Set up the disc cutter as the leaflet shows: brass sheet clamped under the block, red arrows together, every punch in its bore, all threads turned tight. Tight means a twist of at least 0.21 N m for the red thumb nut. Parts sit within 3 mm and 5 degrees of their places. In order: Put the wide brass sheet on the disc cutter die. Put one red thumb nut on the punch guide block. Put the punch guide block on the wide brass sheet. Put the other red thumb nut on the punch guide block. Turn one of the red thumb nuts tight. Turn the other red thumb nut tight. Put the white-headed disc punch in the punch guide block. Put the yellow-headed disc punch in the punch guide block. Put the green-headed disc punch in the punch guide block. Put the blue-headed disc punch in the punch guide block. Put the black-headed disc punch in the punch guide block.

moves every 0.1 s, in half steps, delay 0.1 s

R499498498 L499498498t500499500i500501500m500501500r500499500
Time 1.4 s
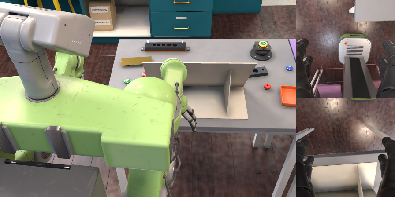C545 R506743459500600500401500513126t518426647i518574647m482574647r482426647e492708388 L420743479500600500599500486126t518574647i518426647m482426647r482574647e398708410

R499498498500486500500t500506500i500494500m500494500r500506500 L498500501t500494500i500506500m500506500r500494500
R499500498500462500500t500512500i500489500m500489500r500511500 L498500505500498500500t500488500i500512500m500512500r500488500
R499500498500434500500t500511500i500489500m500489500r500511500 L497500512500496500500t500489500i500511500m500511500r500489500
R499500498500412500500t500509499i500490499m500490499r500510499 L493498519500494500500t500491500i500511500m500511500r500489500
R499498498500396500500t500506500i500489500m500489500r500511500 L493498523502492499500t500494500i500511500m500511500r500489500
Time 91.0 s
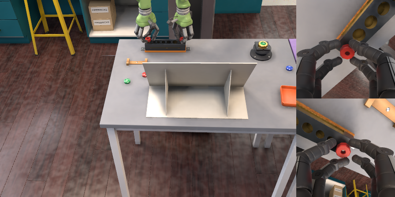C545 R478756612500600500412500453040t518470646i518526646m482525647r482484644e483721683 L521756609500600500444500583030t519523646i518477646m482478646r482523646e574710663

R492468493i500505500r500479503 L504466494500482500500t499506500m500495500r500504500
R469468481t500502500i500498500r500499500 L504468485500462500500t499500500m500499500
R444478468i500497500r500507499 L505474472500442500500t500497500
R421486457t500502500i500497500 L504478456500428500500
R410492451r500504500 L504484446500422500500
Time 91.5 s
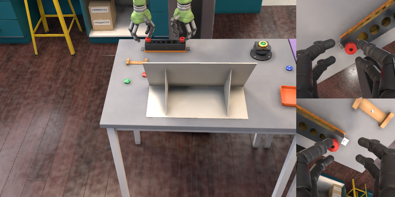C545 R468750606500600500412500453043t518471647i518529647m482527647r482470646e481715676 L523749603500600500417500556038t518527647i518473647m482473647r482528646e571709659

R404496449t500501500r500502500 L507490438500420500500
R407498450498500501500t500501500i500499500 L509494432500420500500
R407496450i500499500r500501500e459488439 L510496430500420500500e478492453
R410496451t500501500i500498500m500499500 L510498430498422501500e480486452
R412498452i500499500 L508498430497422499500e483484453
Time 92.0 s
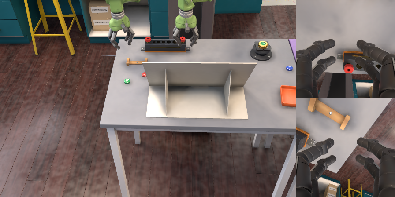C545 R444749592501600501412501453040t518472647i518528647m482527647r482473646e471712659 L524748585500600501401500488038t518527647i518473647m482473647r482528646e565708647

R425500462 L509500432497422499500e485484452
R445496470 L508496430498420501500
R468496484 L510498430498420501500
R489496496498500501500 L511500431498420501500
R501498502 L511504433498420501500
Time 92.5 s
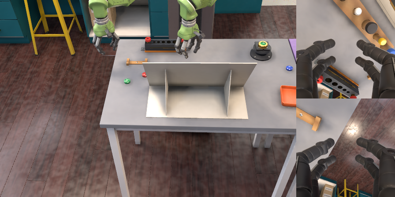C545 R431750585500600500412501453039t518473647i518527647m482527647r482473646e464710651 L526748569500600501428501431038t518527647i518473647m482473647r482528646e562706636

L509506439498422501500
L507512448497426499500
L506520460497432499500
L504526476498450501500
L502530490498472501500
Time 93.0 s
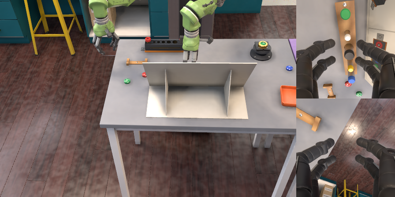C545 R431750585500600500412500453039t518473647i518527647m482527647r482473646e464710651 L528752554500600501488501401038t518527647i518473647m482473647r482527646e559708622

L503534501498488501500
L502536504
L502526504
L501512502
hold
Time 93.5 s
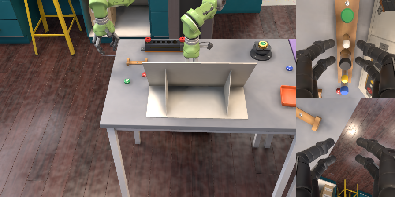C545 R431750585500600500412500453039t518473647i518527647m482527647r482473646e464710651 L528759554500600500494500400038t518527647i518473647m482473647r482527646e559713623

hold
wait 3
L503496503
R503498503
L503498501
hold
